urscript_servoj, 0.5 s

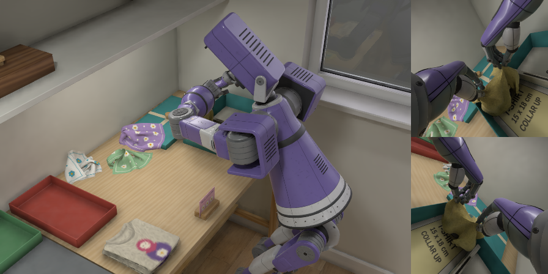R joints 41 60 -5 100 76 -62 -18, 524 -357 149, 13 6 -99, 87 46 14, 0, tips 15 52 121, 21 63 125, 4 52 123, -12 55 121. L joints 104 -12 -90 71 36 -67 68, 532 -253 149, 13 -6 -99, -90 42 -14, 0, tips 17 -44 124, 23 -57 125, 5 -54 126, -13 -50 122. Torso joints 424. Base. Camera -514 1322 1281, 45 -70 -55, -85 -53 0
servoj([0.7178, 1.0518, -0.0794, 1.7533, 1.3198, -1.0833, -0.3093]) # right
rq_move(255) # right
set_thumb([0.015, 0.052, 0.121]) # right
set_index([0.021, 0.063, 0.125]) # right
set_middle([0.004, 0.052, 0.123]) # right
set_ring([-0.012, 0.055, 0.121]) # right
servoj([1.8114, -0.2154, -1.5708, 1.2362, 0.6343, -1.1726, 1.1790]) # left
rq_move(255) # left
set_thumb([0.017, -0.044, 0.124]) # left
set_index([0.023, -0.057, 0.125]) # left
set_middle([0.005, -0.054, 0.126]) # left
set_ring([-0.013, -0.050, 0.122]) # left
set_torso([0.424])
set_base([0.000, 0.000, 0.0000])

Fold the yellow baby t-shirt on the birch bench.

servoj([0.4980, 1.1150, 0.0427, 1.8711, 1.3317, -1.0409, -0.2636]) # right
set_thumb([0.019, 0.074, 0.108]) # right
set_index([0.020, 0.044, 0.118]) # right
set_middle([0.005, 0.049, 0.121]) # right
servoj([1.7767, -0.2133, -1.5845, 1.3378, 0.6168, -1.2615, 1.2378]) # left
set_thumb([0.019, -0.074, 0.107]) # left
set_index([0.020, -0.039, 0.117]) # left
set_middle([0.005, -0.043, 0.120]) # left
set_ring([-0.013, -0.050, 0.121]) # left
